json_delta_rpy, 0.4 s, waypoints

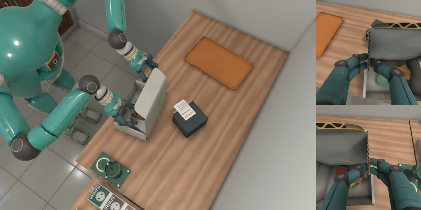R 642 -119 984, 64 0 -77, 1 -100 0, 0, tips 0 -7 145, 12 9 146, -12 8 146. L 641 92 986, 64 1 -77, -1 -100 -1, 0, tips 0 8 145, 12 -7 147, -12 -7 146. Base. Camera 889 -422 1904, -18 39 -90, 92 40 -1

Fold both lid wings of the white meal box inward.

{"right": {"position": {"x": -40.1, "y": 4.5, "z": -30.0}, "rotation": {"roll": 1.1, "pitch": -19.1, "yaw": -3.0}, "thumb": {"thumb_x": 0.0, "thumb_y": 10.1, "thumb_z": -5.0}, "index": {"index_x": 0.0, "index_y": -10.0, "index_z": -4.0}, "middle": {"middle_x": 0.0, "middle_y": -8.3, "middle_z": -3.6}}, "left": {"position": {"x": -36.1, "y": -4.7, "z": -30.0}, "rotation": {"roll": -1.5, "pitch": -19.0, "yaw": 3.2}, "thumb": {"thumb_x": 0.0, "thumb_y": -8.4, "thumb_z": -4.0}, "index": {"index_x": 0.0, "index_y": 8.4, "index_z": -3.3}, "middle": {"middle_x": 0.0, "middle_y": 7.9, "middle_z": -3.4}}, "base": {"forward": -0.2, "left": -0.4, "turn_left": 0.0}}
